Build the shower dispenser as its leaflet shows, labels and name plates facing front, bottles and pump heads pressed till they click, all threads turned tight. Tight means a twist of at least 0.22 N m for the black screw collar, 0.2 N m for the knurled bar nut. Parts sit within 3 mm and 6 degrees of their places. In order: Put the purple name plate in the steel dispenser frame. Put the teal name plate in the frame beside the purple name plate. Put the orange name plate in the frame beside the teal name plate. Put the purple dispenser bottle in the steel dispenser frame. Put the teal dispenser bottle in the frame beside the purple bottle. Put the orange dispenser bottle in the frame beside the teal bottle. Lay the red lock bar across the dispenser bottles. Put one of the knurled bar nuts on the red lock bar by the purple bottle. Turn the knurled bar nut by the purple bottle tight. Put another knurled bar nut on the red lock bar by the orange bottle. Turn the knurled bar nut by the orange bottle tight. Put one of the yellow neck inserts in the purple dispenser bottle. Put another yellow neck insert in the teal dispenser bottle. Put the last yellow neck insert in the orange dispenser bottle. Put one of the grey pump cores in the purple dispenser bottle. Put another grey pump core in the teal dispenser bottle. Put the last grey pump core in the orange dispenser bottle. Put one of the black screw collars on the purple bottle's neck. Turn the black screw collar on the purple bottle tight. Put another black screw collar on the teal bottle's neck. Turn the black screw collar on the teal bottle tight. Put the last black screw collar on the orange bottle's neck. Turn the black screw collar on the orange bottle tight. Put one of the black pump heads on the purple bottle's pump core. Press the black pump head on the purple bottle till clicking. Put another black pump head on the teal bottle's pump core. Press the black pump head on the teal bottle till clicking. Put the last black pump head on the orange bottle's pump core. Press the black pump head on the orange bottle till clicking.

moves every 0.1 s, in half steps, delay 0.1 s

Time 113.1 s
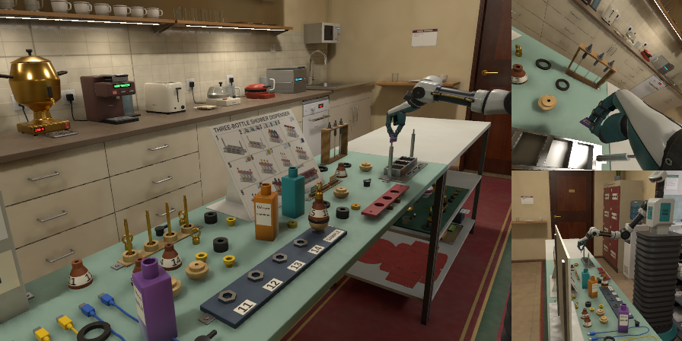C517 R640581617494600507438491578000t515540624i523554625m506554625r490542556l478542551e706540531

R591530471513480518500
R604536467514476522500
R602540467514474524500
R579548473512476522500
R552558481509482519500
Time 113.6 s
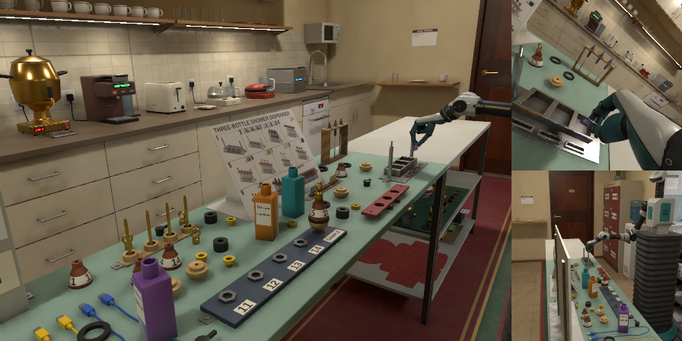C517 R663592610472595515427469561000t515540624i523554625m506554625r490542556l478542551e741545526

R525554492
R508542497
R500524498
R500508498500500500500
R500498498
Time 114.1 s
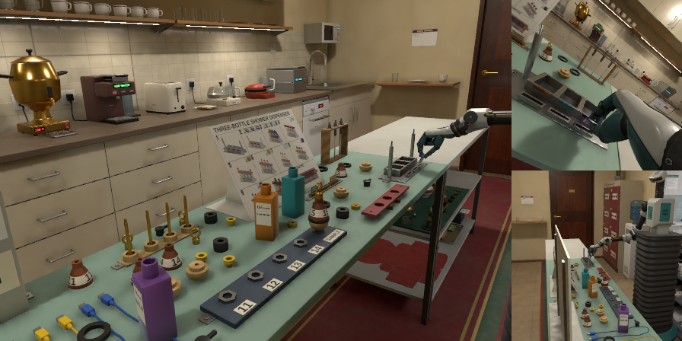C517 R665600610469594516427466559000t515540624i523554625m506554625r490542556l478542551e743545525

hold
hold
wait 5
R498498498
hold
hold
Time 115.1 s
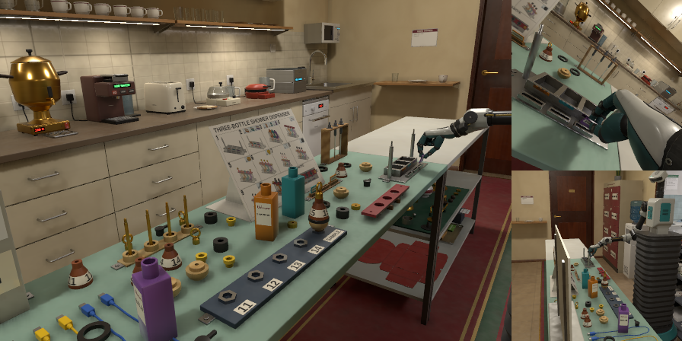C517 R665600610469594516427466559000t515540624i523554625m506554625r490542556l478542551e743545525

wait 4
R497500496500498500500
R497502494502498500500
R497506494
R499506494
R499504496
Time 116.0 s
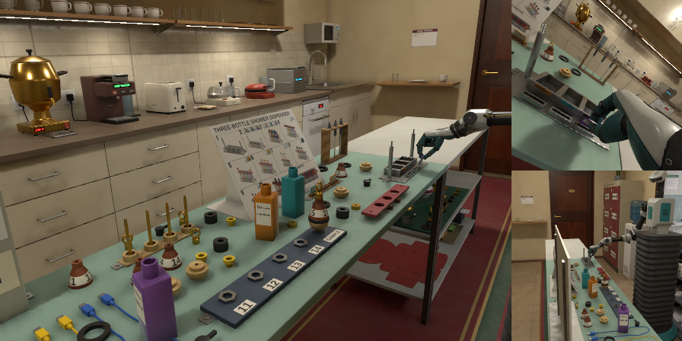C517 R665601609469594516426466558000t515540624i523554625m506554625r490542556l478542551e742545524

R502500498
R504500499
R504500499498500498500
R499500504490500489500
R491498508482500479500t501512495r500501499
